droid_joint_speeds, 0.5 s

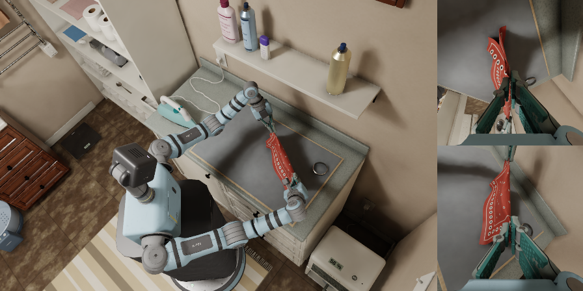R joints 69 -14 33 43 -81 81, 581 95 1024, 14 78 -60, 88 18 43, 2. L joints 57 35 68 51 -112 -80, 522 364 1026, 31 -36 -88, 94 24 23, 2. Torso joints 338. Camera 453 -453 2319, -12 51 -85, 98 -6 -18

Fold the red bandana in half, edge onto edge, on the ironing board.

[0.17, -0.02, -0.14, -0.04, 0.30, 0.07, 0.96, 0.13, -0.16, 0.13, -0.42, 0.15, 0.03, 0.98, 0.000]
